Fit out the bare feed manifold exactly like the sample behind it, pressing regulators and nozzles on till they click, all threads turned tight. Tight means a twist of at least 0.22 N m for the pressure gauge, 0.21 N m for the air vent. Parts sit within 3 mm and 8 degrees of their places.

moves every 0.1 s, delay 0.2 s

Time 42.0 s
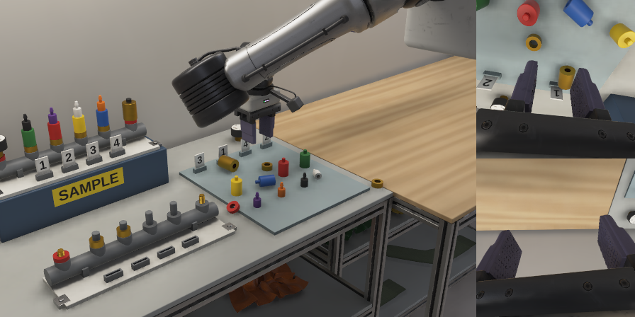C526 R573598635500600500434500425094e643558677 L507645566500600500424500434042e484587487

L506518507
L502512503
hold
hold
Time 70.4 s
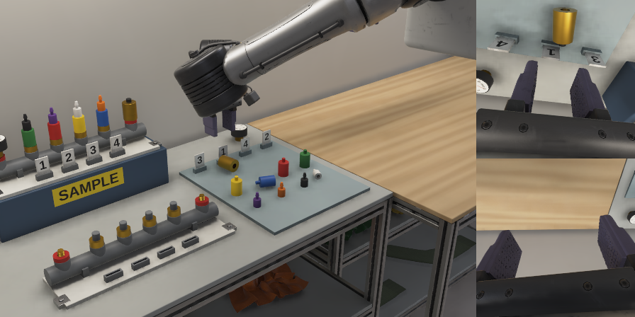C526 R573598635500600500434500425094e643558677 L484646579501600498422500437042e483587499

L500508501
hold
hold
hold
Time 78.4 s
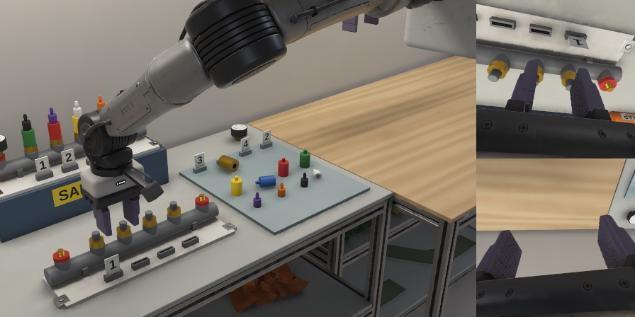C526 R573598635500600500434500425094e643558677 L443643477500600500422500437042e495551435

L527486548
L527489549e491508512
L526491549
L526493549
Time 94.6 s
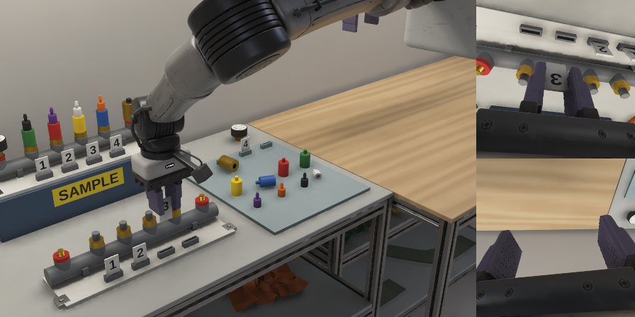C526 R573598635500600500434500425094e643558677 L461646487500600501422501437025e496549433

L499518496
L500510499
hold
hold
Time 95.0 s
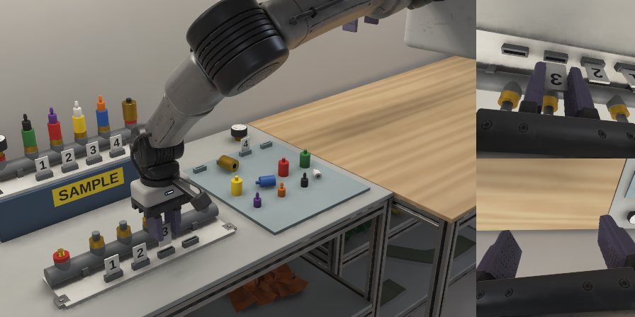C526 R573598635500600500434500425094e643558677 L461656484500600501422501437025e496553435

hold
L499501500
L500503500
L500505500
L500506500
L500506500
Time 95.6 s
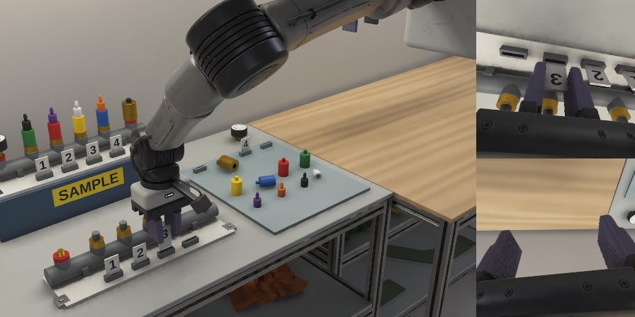C526 R573598635500600500434500425094e643558677 L461657484500600500422500437025e496554435

L500506501
L500506501
L500506500
hold
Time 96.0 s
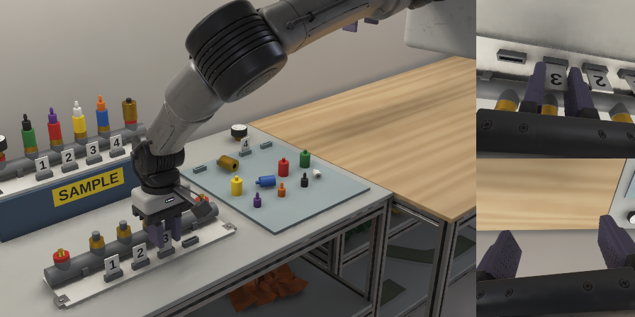C526 R573598635500600500434500425094e643558677 L461659484500600500422500437025e495556436

hold
L500500500
hold
L500500500500500500517
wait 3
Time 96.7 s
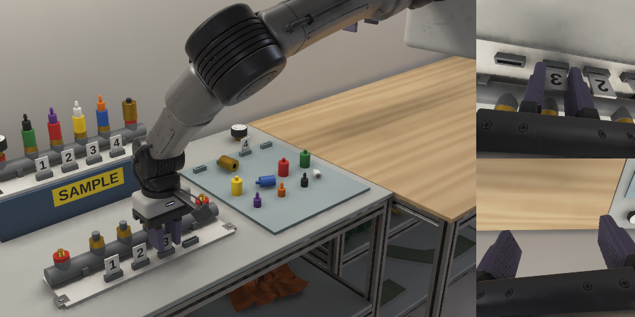C526 R573598635500600500434500425094e643558677 L461661484500600500422500437025e495557436

hold
hold
hold
L501489501
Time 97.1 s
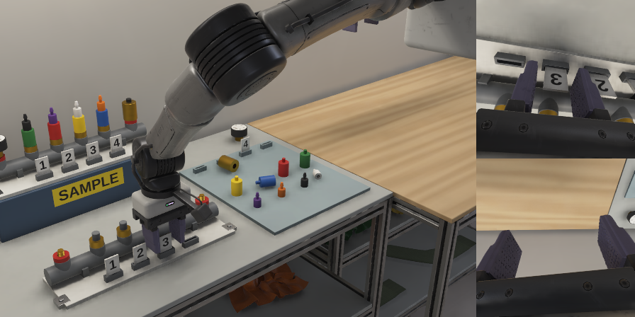C526 R573598635500600500434500425094e643558677 L461661484500600500422500437042e495557436

L501475504
L504467515
L510467529
L515473540
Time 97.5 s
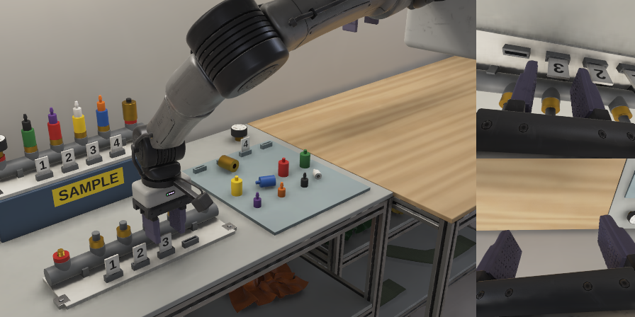C526 R573598635500600500434500425094e643558677 L461654485500600500423500437042e496554435

L516479546
L517484549
L517487550e487517521
L518490550
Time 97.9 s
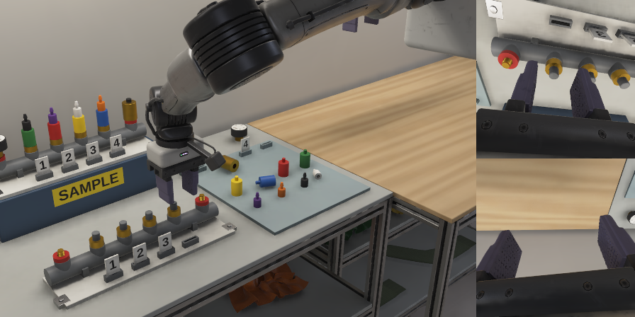C526 R573598635500600500434500425094e643558677 L467643502500600500423500437042e494554436

L518492550
L518494550
L518496550
L518497551
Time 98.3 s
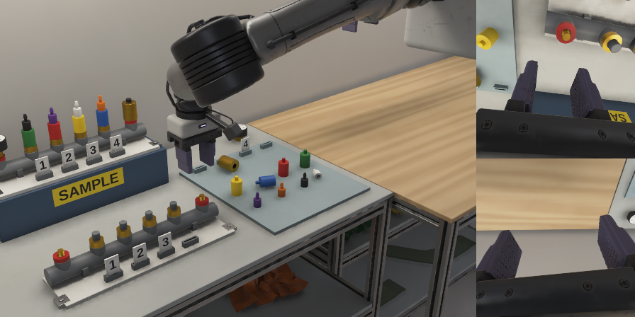C526 R573598635500600500434500425094e643558677 L475639523500600500422500437042e489562446

L518498551
L518500550
L518501550
L518503550
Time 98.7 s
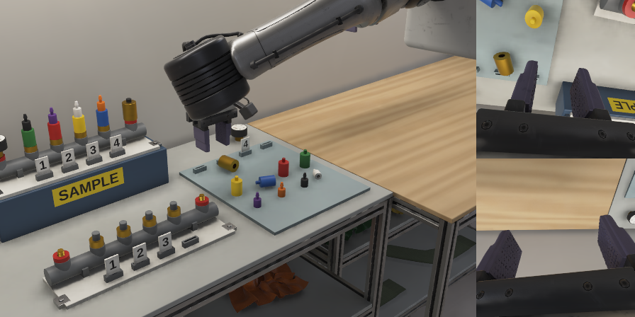C526 R573598635500600500434500425094e643558677 L482638544500600500422500437042e484573462

L518504551e497517550
L518507550
L517509549
L517512546
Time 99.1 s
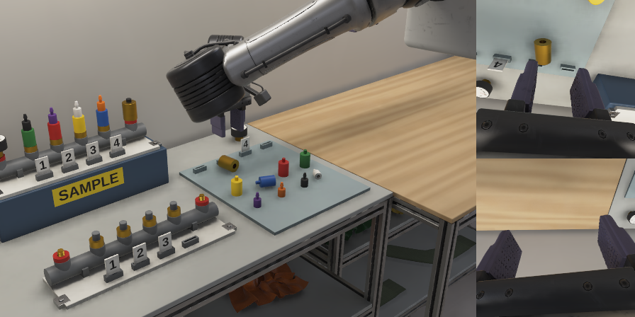C526 R573598635500600500434500425094e643558677 L490639566500600500422500437042e482582482

L516514543500500500500
L512518535
L509520527
L506520516
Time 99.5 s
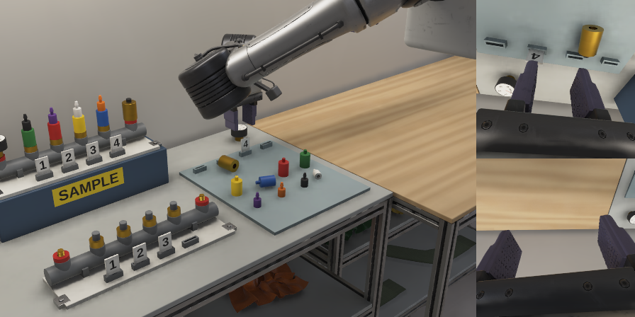C526 R573598635500600500434500425094e643558677 L496644583500600500423500437042e485589502

L504517508
L501510503
L500504501
hold
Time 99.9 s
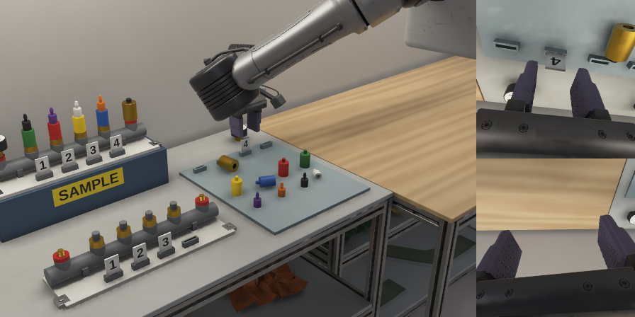C526 R573598635500600500434500425094e643558677 L499652591500600500422500437042e489593511

hold
L500510499
L500519499
L501520499
L500515500
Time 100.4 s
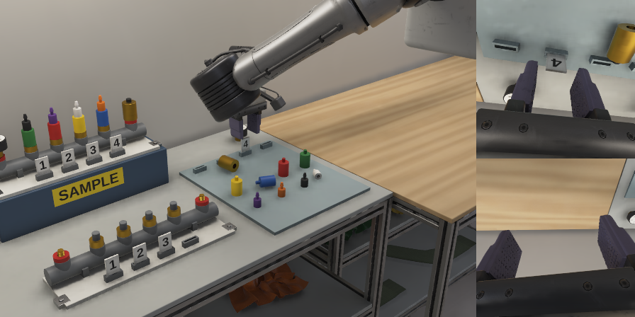C526 R573598635500600500434500425094e643558677 L498654591500600500422500437042e490594511

L499508500
L500503500500499500500
L500500500
hold
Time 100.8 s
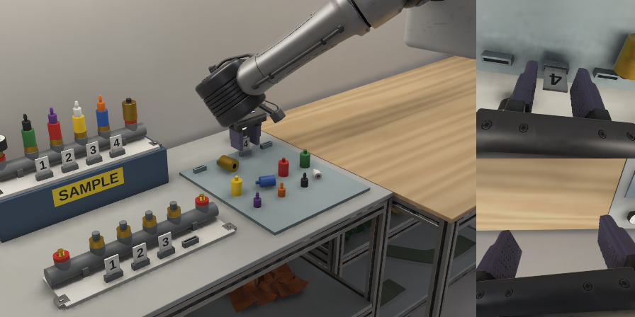C526 R573598635500600500434500425094e643558677 L498661591500600500422500437042e492597511

L500500500500500500460
L500500500500500500460
L500500500500500500460
hold
L500500500500500500466
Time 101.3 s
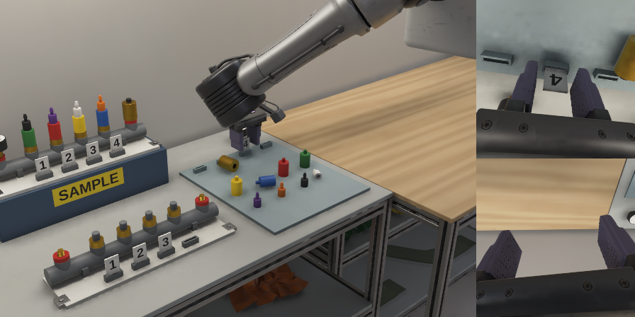C526 R573598635500600500434500425094e643558677 L499661591500600500423500436042e492597511

hold
L500497500
L499485499
L498471497e489486495
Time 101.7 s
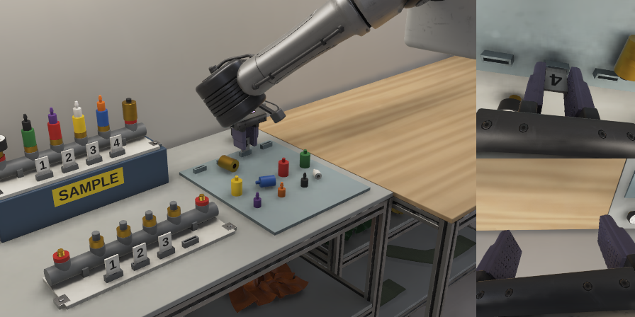C526 R573598635500600500434500425094e643558677 L499661591500600500423500436025e492597511

L496460487
L493457475
L490464462
L487472455
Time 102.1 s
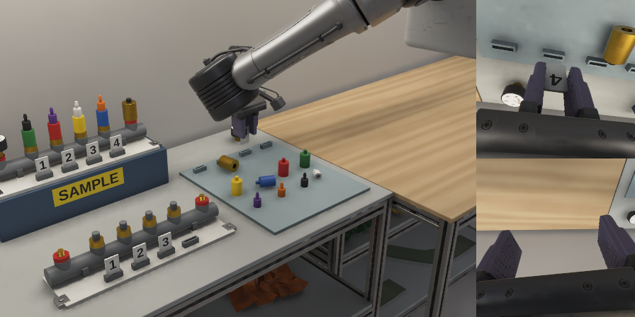C526 R573598636500600500434500425094e643558677 L498650589500600500423500436025e488592508

L486480450
L486485448
L486491447
L485495446
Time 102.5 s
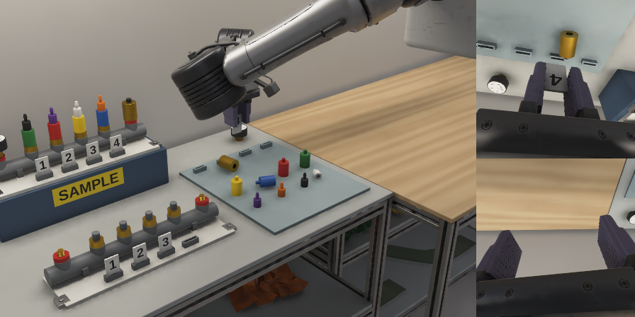C526 R573598635500600500434500425094e643558677 L493637571500600500423500436025e483585490

L485499446e503475449
L485501446
L485503446
L485505447
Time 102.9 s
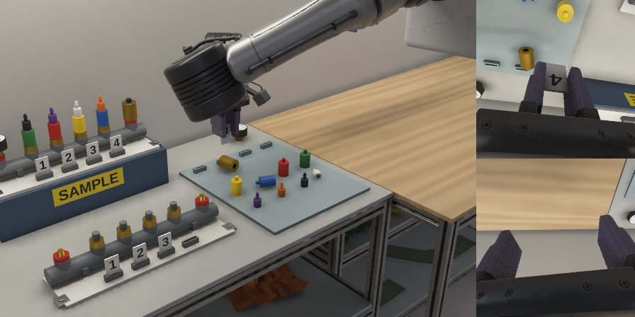C526 R573598635500600500434500425094e643558677 L487635549500600500423500436025e483576468

L485508447
L485510447500501500500
L486514448
L486517449
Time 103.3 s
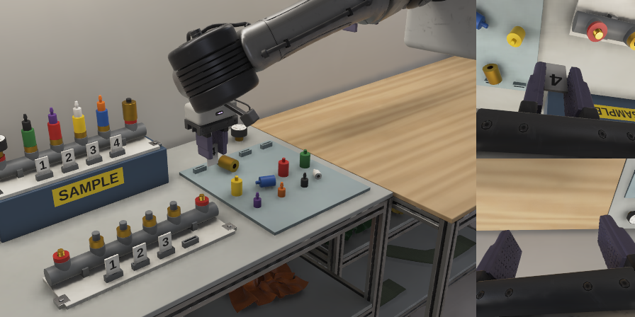C526 R573598635500600500434500425094e643558677 L481637526500600500423500436025e488565449

L487520452
L488522457
L490524466
L493524475
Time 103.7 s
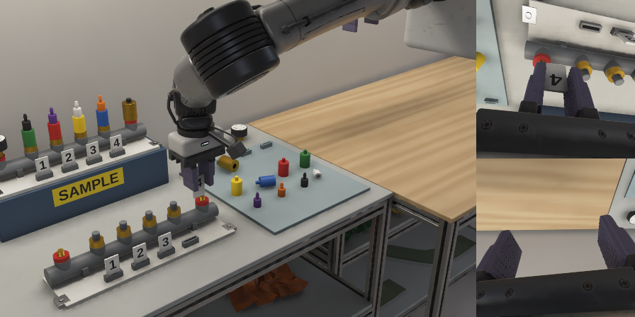C526 R573598635500600500434500425094e643558677 L475644505500600500423500437025e494555437

L496522485
L498518493
L499510498
L500503500
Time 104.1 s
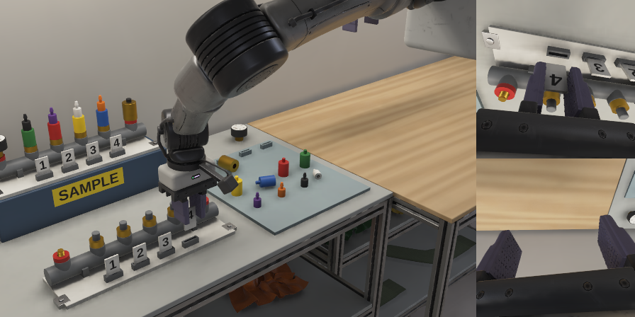C526 R573598635500600500434500425094e643558677 L472654493500600500422500437025e496554435

hold
hold
L500501500
L500503500
L500505500
